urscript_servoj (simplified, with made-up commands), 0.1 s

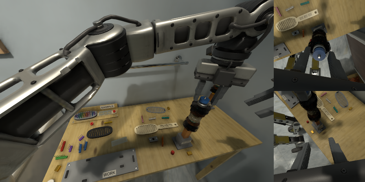R joints 117 76 -103 99 -51 85 -62, 409 -299 1035, 4 57 -82, 100 -7 0, 42. L joints 109 -17 -85 56 -75 100 62, 408 -151 1045, 0 0 -100, -21 -98 0, 40. Torso joints 356. Base. Camera 126 18 1246, 80 17 -58, 21 -98 0
right: servoj([2.0334, 1.3314, -1.7990, 1.7194, -0.8892, 1.4846, -1.0773])
right: rq_move(158)
left: servoj([1.8966, -0.2930, -1.4812, 0.9717, -1.3060, 1.7376, 1.0899])
left: rq_move(162)
set_torso([0.356])
set_base([0.000, 0.000, 0.0000])

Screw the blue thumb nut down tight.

left: servoj([1.9107, -0.2916, -1.5080, 0.9710, -1.2788, 1.7206, 1.5201])
set_base([0.000, 0.000, 0.0003])
